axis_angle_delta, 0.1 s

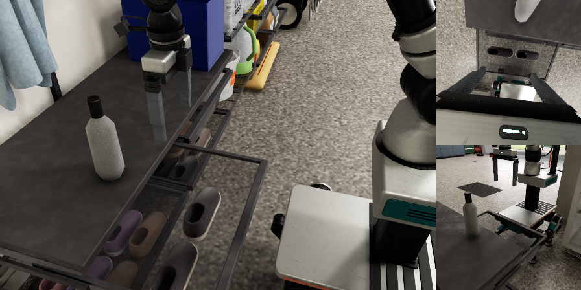R 536 150 872, 0 0 -100, 0 -100 0, 128. Camera 239 756 1320, 24 -75 -62, -95 -31 0

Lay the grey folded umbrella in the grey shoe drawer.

position: 0.1 0.0 -0.1; rotation: 0.32 -0.95 0.02 0.5
